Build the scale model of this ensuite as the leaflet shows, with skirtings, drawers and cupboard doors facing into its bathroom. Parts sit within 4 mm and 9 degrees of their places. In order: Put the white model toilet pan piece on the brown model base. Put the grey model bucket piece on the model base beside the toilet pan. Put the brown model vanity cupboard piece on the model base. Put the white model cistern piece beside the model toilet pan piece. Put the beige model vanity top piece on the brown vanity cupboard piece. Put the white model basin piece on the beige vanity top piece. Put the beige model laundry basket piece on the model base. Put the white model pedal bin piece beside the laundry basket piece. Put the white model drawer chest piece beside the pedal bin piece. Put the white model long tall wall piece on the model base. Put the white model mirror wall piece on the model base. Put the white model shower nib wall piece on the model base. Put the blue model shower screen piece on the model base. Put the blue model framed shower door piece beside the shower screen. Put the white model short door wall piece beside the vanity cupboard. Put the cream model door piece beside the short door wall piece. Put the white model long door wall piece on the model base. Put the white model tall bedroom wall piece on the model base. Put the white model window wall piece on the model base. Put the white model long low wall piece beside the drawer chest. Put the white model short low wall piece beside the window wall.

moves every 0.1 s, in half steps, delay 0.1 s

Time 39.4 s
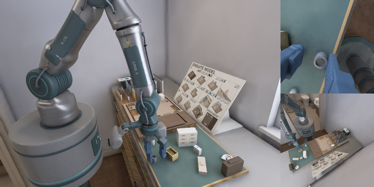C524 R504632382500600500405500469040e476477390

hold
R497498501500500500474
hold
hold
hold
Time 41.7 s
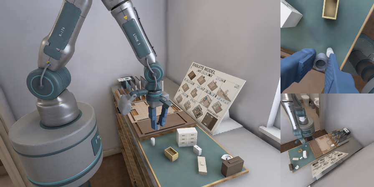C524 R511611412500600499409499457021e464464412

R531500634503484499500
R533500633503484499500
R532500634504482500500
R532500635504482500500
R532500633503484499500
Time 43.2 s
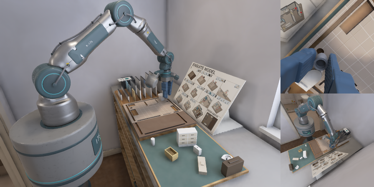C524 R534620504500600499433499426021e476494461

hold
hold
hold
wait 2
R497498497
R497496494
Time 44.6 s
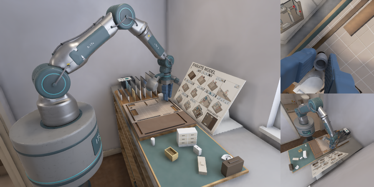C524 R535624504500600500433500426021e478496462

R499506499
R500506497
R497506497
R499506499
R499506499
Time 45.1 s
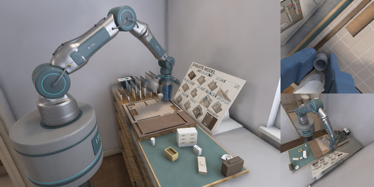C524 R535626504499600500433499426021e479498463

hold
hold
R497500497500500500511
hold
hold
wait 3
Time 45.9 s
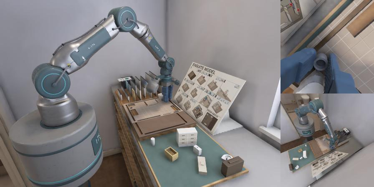C524 R535627504499600500433499426021e479498463

hold
hold
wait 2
R497484497
R496470496
R497452494
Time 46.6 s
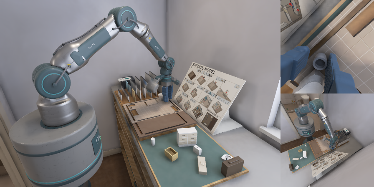C524 R535626504499600500433499426032e479498463

R501444486500504500510
R509444462500516500500
R518450434500528500500
R527462405500540500500
R532476386500550500500
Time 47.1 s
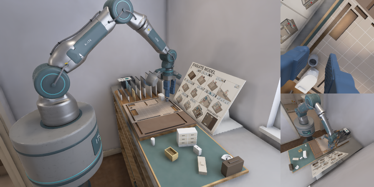C524 R537614495499600500423499436032e476489456

R535486378500554500500
R537492377500554500500
R536496377500554500500
R534498376498554499500
R536496377499554498500
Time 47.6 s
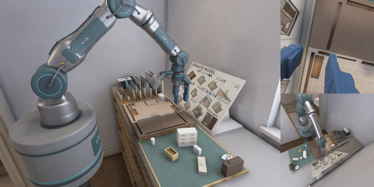C524 R547612464499600501402499478042e480484440

R535496376498552498500
R535496376500552500500
R536498375498554500500
R536498377498554500500
R537498377498554498500
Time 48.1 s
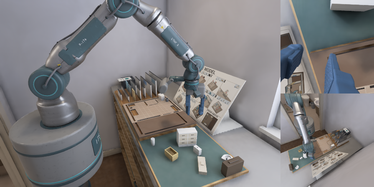C524 R556612432500600501403500526042e485484423

R536498377499554498500
R534498378499554498500
R535496378499554498500
R535498379497554499500
R536500378497552500500
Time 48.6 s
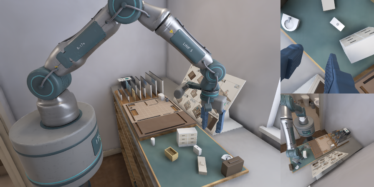C524 R566612401501600501427500568042e489488407

R535502381497552500500
R534508388498548499500
R528514403498542499500
R518520433498530499500
R509522460498518499500
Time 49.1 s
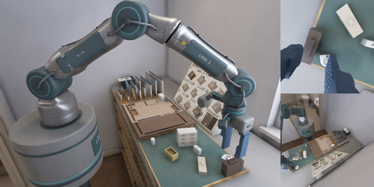C524 R575614373500600500461500592042e494499392

R503514486499508497500
hold
hold
hold
hold
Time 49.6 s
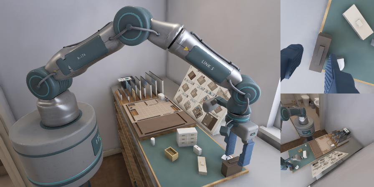C524 R576617369501600500467500594042e496503389

hold
hold
R498496506
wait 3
R496512499
R496526499499502502500
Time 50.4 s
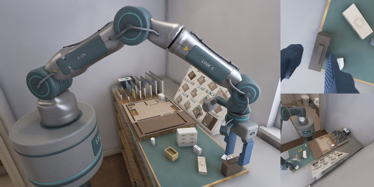C524 R576617370501600500466500594042e496503389

R497538497
R498538499
R498532499
R498522499
R498510499
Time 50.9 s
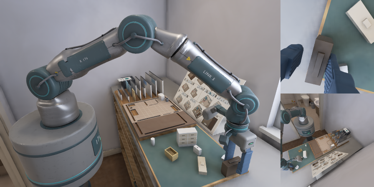C524 R576626369500600500467500594042e498508388

hold
hold
R497496503500500500476
hold
hold
hold
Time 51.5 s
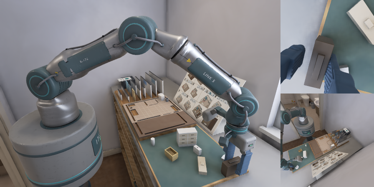C524 R576627369500600500467500595030e499509388

hold
hold
R497496501498500499491
hold
hold
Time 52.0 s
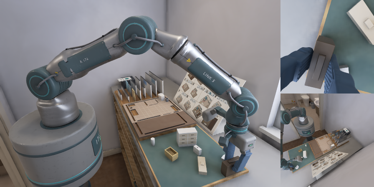C524 R576627369500600499467501594025e499509388

hold
R497486501
R497474501
R498458506500498500500
R496444511500496500500
R491430526500490500500
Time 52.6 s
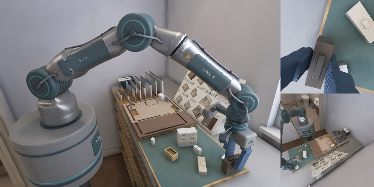C524 R576622369500600499466501594025e497505389

R484420545500482500500
R474428572500472500500
R470442594502464501500
R464464612501456503500
R463480622501452503500
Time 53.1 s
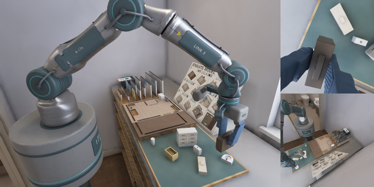C524 R571607383501600500450501586025e491492397

R459492628500450500500
R459496628502450501500
R459496627501450501500
R459498627501450502500
R460498626501450502500
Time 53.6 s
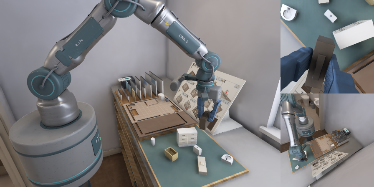C524 R562605415500600499417501556025e485483413

R458498626501450502500
R459496625503452501500
R460498626502452499500
R461500625502450500500
R461504624500450502500
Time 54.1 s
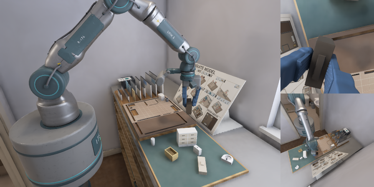C524 R551605450500600499401500511025e479480433

R460514621500452502500
R463526613502454500500
R470542589502464500500
R478552561502474500500
R488552530502486500500
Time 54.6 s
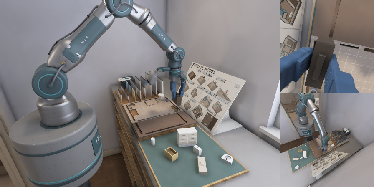C524 R543610477500600499403499475025e478484445

R495540511
R497520501
hold
R499496497
hold
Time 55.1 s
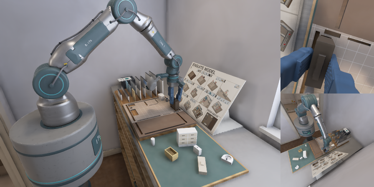C524 R542619481500600499405499469025e481489449

hold
hold
hold
R498498493
hold
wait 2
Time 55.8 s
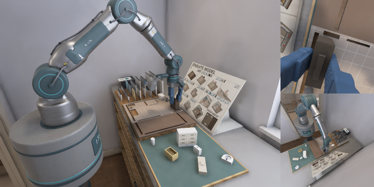C524 R542620480499600499405499469025e481489449

hold
R497498501
R499500504
R499502502
R498504499502500501500
R497506497
R497506497
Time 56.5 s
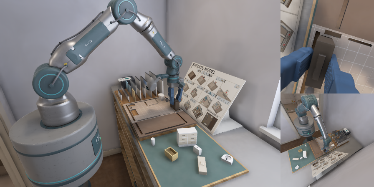C524 R542620481499600500405499469025e481490449

R499506497
R499506497
R499504497
hold
hold
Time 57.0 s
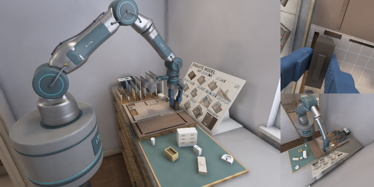C524 R542623481499600500405499469025e482491450

R498496499500500500511
hold
hold
hold
hold
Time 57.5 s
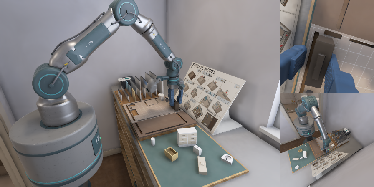C524 R542623481499600500405499469036e482491450

hold
R497484497
R495470496
R497450495
R499442491500498500495
R502442467
R504452436500496500500
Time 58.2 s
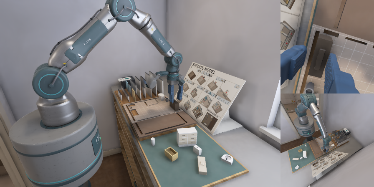C524 R541615480499600500405499469036e479486448

R508464399500494500500
R512474377501494498500
R514486367500494500500
R514490364498492499500
R514494364498492499500
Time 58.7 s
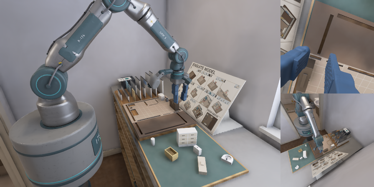C524 R544607456500600501407500464031e477478433

R511494364498492499500
R512494364498494499500
R514494364498492499500
R514500363498492499500
R514508367498492499500
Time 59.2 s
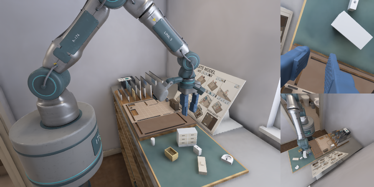C524 R548605421500600501409501458031e478476416

R513524379498494499500
R511538398498496499500
R507560431498496499500
R505570462
R499568486
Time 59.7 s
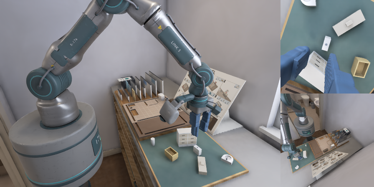C524 R551613393500600501412501453031e484482401

R499550497
R499526502
hold
hold
hold
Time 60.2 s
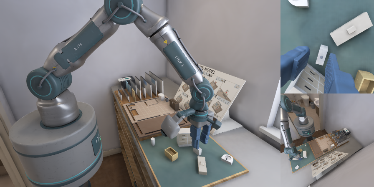C524 R551625391500600501412501452031e489488399

R497498501
R496498503
R495498504
R497498505
hold
hold
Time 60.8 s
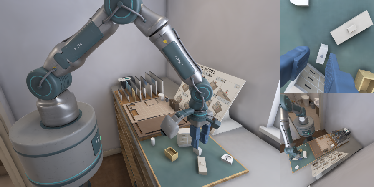C524 R551625392501600500412501452031e489488400

hold
R499510502
R500524500500502500500
R502534501
R502532501
R501526503
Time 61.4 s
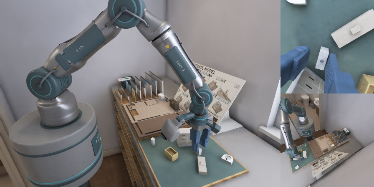C524 R552630392500600501412500453031e491491399

R498518504
R498508504
hold
hold
R497498501500500500478
hold
